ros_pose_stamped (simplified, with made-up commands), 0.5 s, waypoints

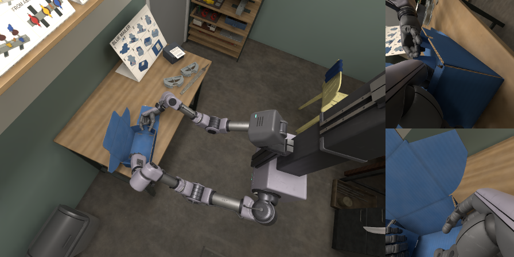R 715 -50 899, -17 92 -35, 98 11 -18, 14, tips 18 25 124, 22 65 124, 5 44 67, -12 41 59, -27 38 54. L 700 150 863, 50 3 -86, -7 100 0, 37, tips 14 -20 123, 23 -74 125, 5 -70 124, -12 -66 122, -32 -67 109. Base. Camera 429 355 1940, 3 -43 -90, -96 -27 10
right_pose: {position: {x: 0.7154, y: -0.0504, z: 0.8991}, orientation: {x: -0.586, y: -0.577, z: -0.319, w: 0.472}}
right_gripper: {position: 0.0139}
right_thumb: {thumb_x: 0.0184, thumb_y: 0.0253, thumb_z: 0.1240}
right_index: {index_x: 0.0220, index_y: 0.0645, index_z: 0.1245}
right_middle: {middle_x: 0.0050, middle_y: 0.0438, middle_z: 0.0667}
right_ring: {ring_x: -0.0115, ring_y: 0.0408, ring_z: 0.0591}
right_little: {little_x: -0.0272, little_y: 0.0377, little_z: 0.0543}
left_pose: {position: {x: 0.7000, y: 0.1503, z: 0.8625}, orientation: {x: -0.034, y: 0.965, z: 0.007, w: 0.260}}
left_gripper: {position: 0.0367}
left_thumb: {thumb_x: 0.0144, thumb_y: -0.0200, thumb_z: 0.1234}
left_index: {index_x: 0.0229, index_y: -0.0738, index_z: 0.1253}
left_middle: {middle_x: 0.0050, middle_y: -0.0695, middle_z: 0.1239}
left_ring: {ring_x: -0.0125, ring_y: -0.0663, ring_z: 0.1222}
left_little: {little_x: -0.0322, little_y: -0.0669, little_z: 0.1091}
base: {forward: 0.0000, left: 0.0000, turn_left: 0.000}

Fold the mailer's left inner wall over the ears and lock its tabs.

right_pose: {position: {x: 0.7124, y: -0.0490, z: 0.8873}, orientation: {x: -0.588, y: -0.570, z: -0.311, w: 0.481}}
right_gripper: {position: 0.0214}
right_thumb: {thumb_x: 0.0154, thumb_y: 0.0213, thumb_z: 0.1241}
right_index: {index_x: 0.0231, index_y: 0.0712, index_z: 0.1257}
right_middle: {middle_x: 0.0050, middle_y: 0.0437, middle_z: 0.0699}
right_ring: {ring_x: -0.0115, ring_y: 0.0402, ring_z: 0.0626}
right_little: {little_x: -0.0273, little_y: 0.0385, little_z: 0.0570}
left_pose: {position: {x: 0.6983, y: 0.1516, z: 0.8615}, orientation: {x: -0.034, y: 0.965, z: 0.008, w: 0.259}}
left_gripper: {position: 0.0354}
left_thumb: {thumb_x: 0.0145, thumb_y: -0.0196, thumb_z: 0.1234}
left_index: {index_x: 0.0229, index_y: -0.0710, index_z: 0.1250}
left_middle: {middle_x: 0.0050, middle_y: -0.0693, middle_z: 0.1239}
left_ring: {ring_x: -0.0121, ring_y: -0.0664, ring_z: 0.1222}
left_little: {little_x: -0.0324, little_y: -0.0669, little_z: 0.1091}
base: {forward: 0.0000, left: 0.0002, turn_left: 0.000}
